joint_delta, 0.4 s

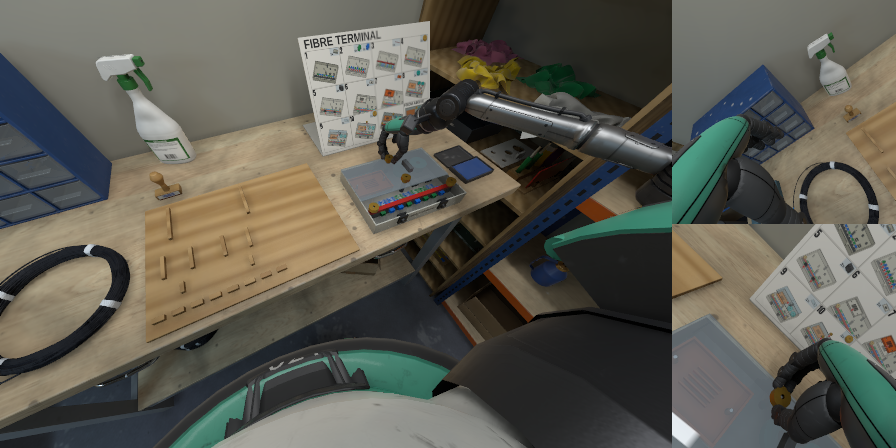R joints 65 72 -70 99 75 -47 10, 535 -326 962, 0 1 -100, 95 32 1, 16, tips 12 33 123, 23 62 125, 7 64 125, -10 43 56, -22 42 51. L joints 93 86 -40 117 89 -105 37, 361 378 1301, 0 -1 -100, -99 -16 0, 96, tips 15 12 123, 21 -106 124, 4 -106 125, -13 -107 122, -28 -104 102. Torso joints 318. Base. Head -18 52. Camera 95 -23 1364, 54 -19 -82, -30 -95 2

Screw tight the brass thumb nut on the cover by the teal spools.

R499501500510469495551484t512532485i498484495m498481491r500500500l501499501 L501499500501500499501500 B500500500
